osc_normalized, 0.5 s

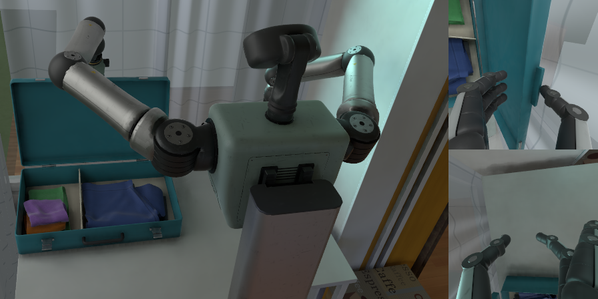R 565 -258 279, 8 -18 -98, -100 -1 -8, 43, tips 0 -31 145, 23 100 131, 0 30 147, -23 101 130. L 770 392 451, 53 -1 -85, 85 1 53, 56, tips 0 38 145, 23 -36 147, 0 -36 147, -23 -36 147. Base. Camera -788 444 1320, 75 -29 -59, -26 -96 13

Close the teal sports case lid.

[0.000, 0.000, 0.000, 0.000, 0.000, 0.000, 0.30, 0.000, 0.000, 0.000, 0.000, 0.000, 0.000, 0.000, 0.000, 0.000, 0.000, 0.000, 0.000, -0.037, 0.000, -0.004, 0.008, 0.047, 0.001, 0.36, 0.000, 0.000, 0.000, 0.000, 0.000, 0.000, 0.000, 0.000, 0.000, 0.000, 0.000, 0.000, 0.000, 0.000, 0.000]
